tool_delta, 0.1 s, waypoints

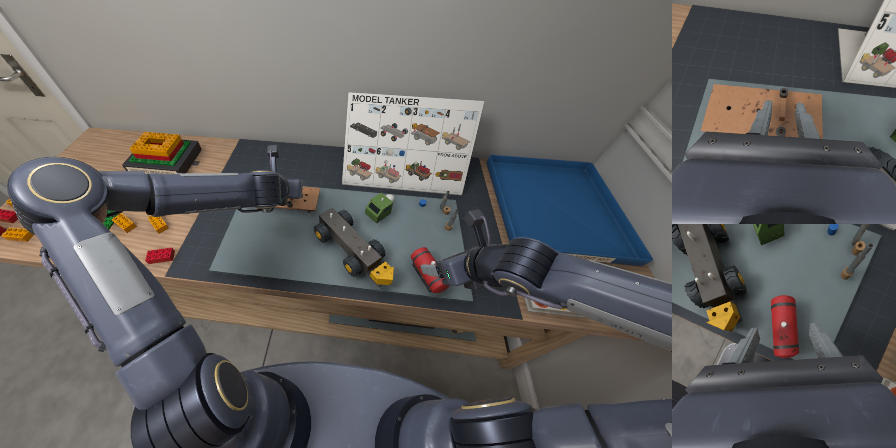R 239 567 327, -20 84 51, 93 0 37, 72. L -135 590 594, 8 68 73, 99 0 -11, 33. Base. Camera 1501, 0 79 61, 100 0 0

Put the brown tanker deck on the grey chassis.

R500500499500499500500 L496500507500500500500 B500500500
